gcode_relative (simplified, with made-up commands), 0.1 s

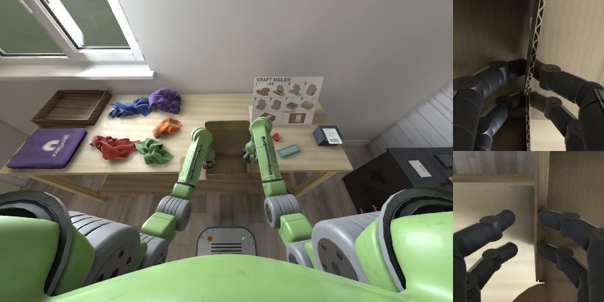R 493 -141 891, 1 0 -100, -3 100 0, 20, tips 18 -20 147, 18 16 144, -18 16 145, -18 -20 146. L 490 103 834, 0 0 -100, -3 100 0, 0, tips 18 5 146, 18 -7 145, -18 -6 146, -18 6 145. Base. Head 0 58. Camera 98 0 1600, 53 0 -85, -1 -100 0

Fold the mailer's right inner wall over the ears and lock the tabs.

T1 G91 G1 X0.0 Y0.0 Z0.0 A0.0 B0.0 C0.0 S26.3
T1 M100 (index) 0.0 1.9 1.1
T1 M100 (middle) 0.0 2.0 0.6
